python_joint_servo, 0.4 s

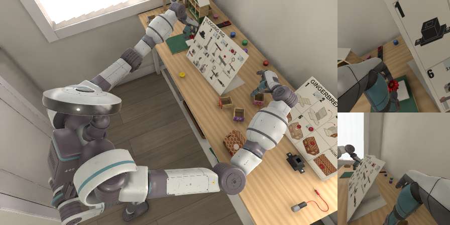R joints 105 28 -48 61 98 -61 -16, 985 -95 918, -6 53 -85, 76 57 30, 79, tips 21 -9 153, 21 125 154, 9 54 93. L joints 102 32 -18 44 40 -81 -12, 982 532 818, -16 -4 -99, -99 3 16, 18, tips 24 -32 133, 25 -85 135, 9 -56 79. Torso joints 280. Base. Camera 236 -542 1915, 21 48 -85, 85 -53 -9
right.servo_j([1.841, 0.497, -0.844, 1.064, 1.719, -1.059, -0.280])
right.gripper.move(0.079)
right.move_thumb(0.021, -0.009, 0.153)
right.move_index(0.021, 0.125, 0.154)
right.move_middle(0.009, 0.054, 0.093)
left.servo_j([1.777, 0.565, -0.318, 0.771, 0.699, -1.413, -0.209])
left.gripper.move(0.018)
left.move_thumb(0.024, -0.032, 0.133)
left.move_index(0.025, -0.085, 0.135)
left.move_middle(0.009, -0.056, 0.079)
torso.move(0.280)
base.move(0.000, 0.000, 0.000)

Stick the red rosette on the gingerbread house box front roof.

right.servo_j([1.824, 0.576, -0.833, 1.183, 1.698, -1.037, -0.207])
right.move_thumb(0.022, -0.010, 0.153)
right.move_index(0.021, 0.125, 0.155)
right.move_middle(0.009, 0.054, 0.094)
left.servo_j([1.599, 0.668, -0.206, 1.168, 0.822, -1.436, -0.110])
left.gripper.move(0.003)
left.move_thumb(0.025, -0.041, 0.130)
left.move_index(0.027, -0.077, 0.132)
left.move_middle(0.009, -0.055, 0.079)
